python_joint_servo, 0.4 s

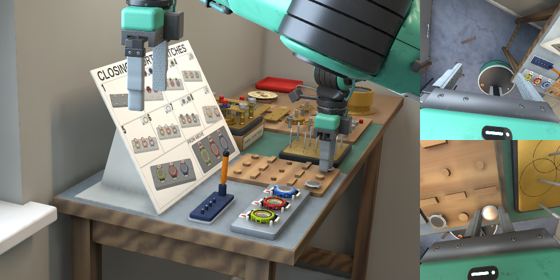R joints 104 83 -121 135 -101 77 -115, 373 -374 28, 0 0 -100, -22 -98 0, 34. L joints 117 37 -101 86 -69 97 -132, 629 216 309, 0 0 -100, 0 -100 0, 110. Torso joints 579. Base. Camera 373 1141 545, 17 -94 -30, -98 -19 4
right.servo_j([1.819, 1.453, -2.109, 2.352, -1.761, 1.346, -2.010])
right.gripper.move(0.034)
left.servo_j([2.037, 0.650, -1.754, 1.500, -1.212, 1.700, -2.302])
left.gripper.move(0.110)
torso.move(0.579)
base.move(0.000, 0.000, 0.000)

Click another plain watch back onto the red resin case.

right.servo_j([1.826, 1.452, -2.101, 2.355, -1.750, 1.357, -2.008])
right.gripper.move(0.032)
